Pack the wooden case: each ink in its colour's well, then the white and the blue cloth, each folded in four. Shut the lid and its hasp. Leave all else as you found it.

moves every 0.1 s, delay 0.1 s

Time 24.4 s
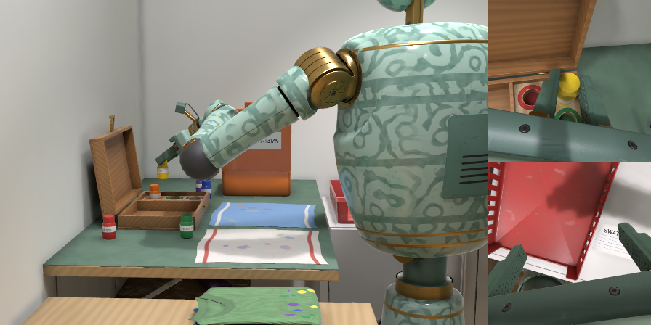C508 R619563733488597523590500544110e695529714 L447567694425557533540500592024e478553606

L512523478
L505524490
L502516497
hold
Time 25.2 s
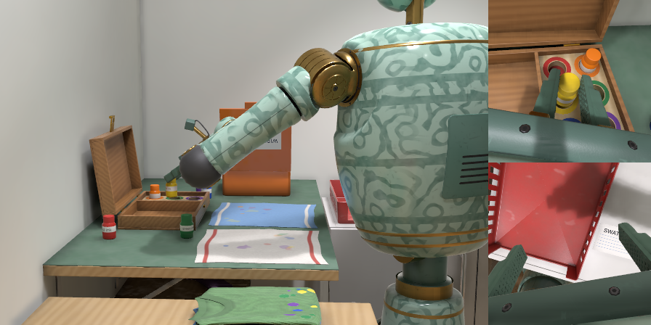C508 R619563733488597523590500544110e695529714 L452577684424557532539500592024e479555596

L501510501
L500514500
L500515500
L500513500
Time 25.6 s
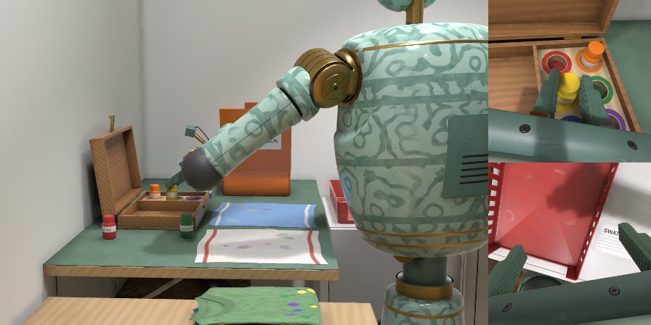C508 R619563733488597523590500544110e695529714 L452581685424556532539500592024e480556596

L501509500
L501503499
hold
hold
L501500499500500500513
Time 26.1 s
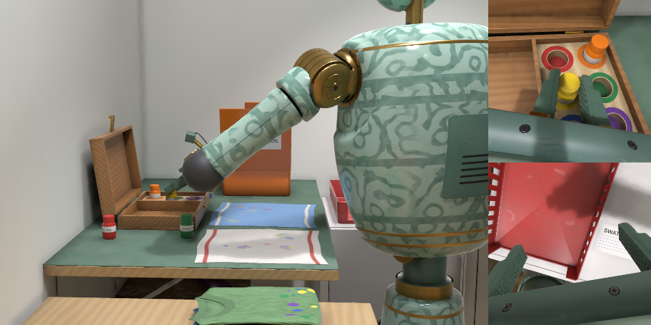C508 R619563733489597523590500544110e695529714 L452584685424557532539500592024e480557596

L501499499
hold
hold
L500499500
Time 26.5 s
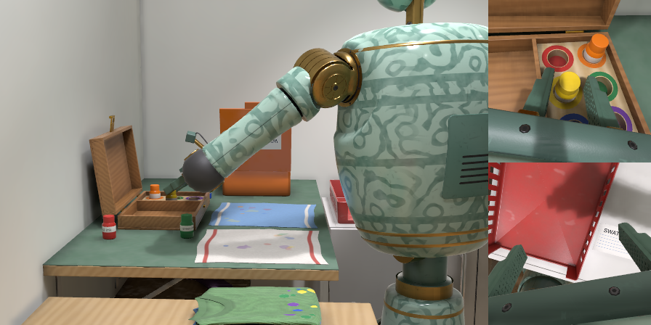C508 R619563733488597523590500544110e695529714 L452584684424557532539500592037e480557596

L500497500
L500493500
L500483501
L501473504499503499503e493490503
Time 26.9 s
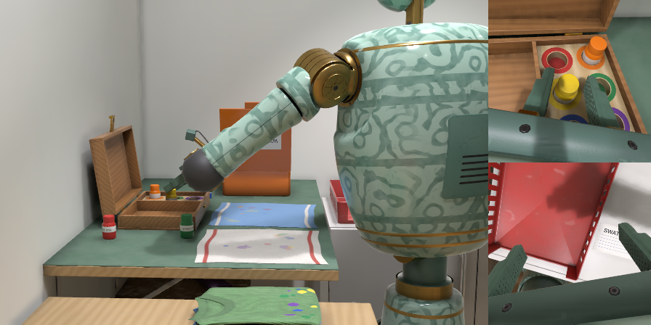C508 R619563733488597523590500544110e695529714 L452582685424557532539500592037e480557596

L504468516496513497500
L506466529493524496500
L508470537491531495500
L510474540490534495505
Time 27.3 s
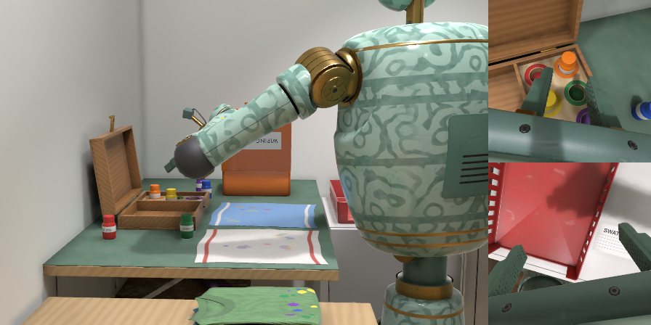C508 R619563733488597523590500544110e695529714 L454569693436562545560504580040e476551598

L511476541490535495500
L512476540490535494504
L512475539490535494500
L512476538490535494500
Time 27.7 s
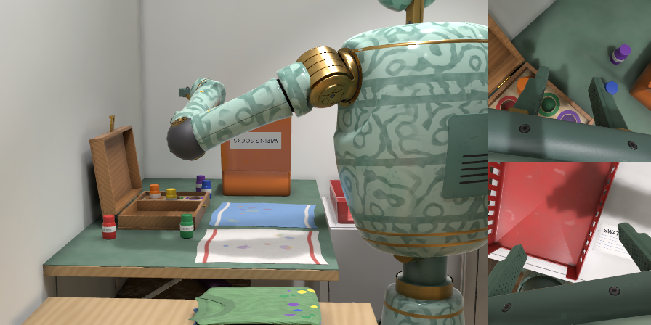C508 R619563733489597523590500544110e695529714 L459559710468574559591508540049e471542607

L513479538490535494500
L514485539491535494504
L513506537493528496500
L511527533495520497500
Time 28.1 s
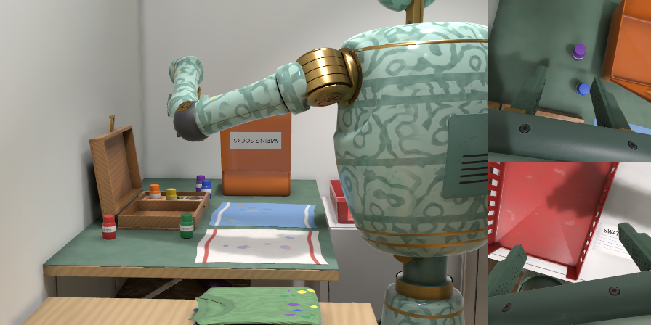C508 R619563733489597523590500544110e695529714 L464552724500582557600503496053e473534626

L508545525497511499500
L506551519
L504546513
L502533508
